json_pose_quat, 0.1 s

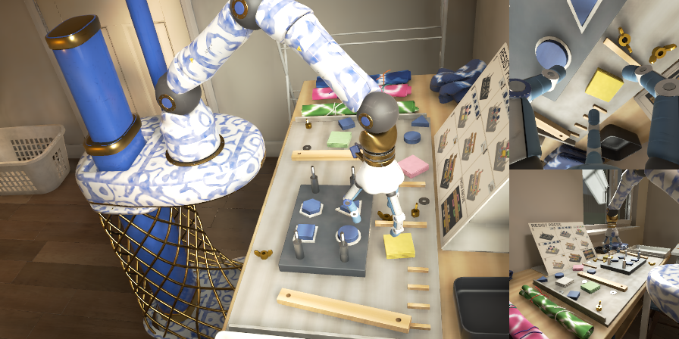R 545 -216 84, -1 -1 -100, 100 10 -1, 81, tips 0 -49 147, 42 24 147, -42 24 147. Base. Camera 604 -1027 830, -29 76 -58, 96 23 -18
{"arm": {"position": [0.545, -0.216, 0.084], "rotation": [0.001, -0.672, -0.741, 0.006], "gripper": 0.081, "thumb": [0.000, -0.049, 0.147], "index": [0.042, 0.024, 0.147], "middle": [-0.042, 0.024, 0.147]}, "base": [0.000, 0.000, 0.000]}

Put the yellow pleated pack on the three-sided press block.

{"arm": {"position": [0.578, -0.231, 0.069], "rotation": [-0.002, -0.656, -0.755, 0.003], "index": [0.043, 0.025, 0.146], "middle": [-0.043, 0.025, 0.147]}}
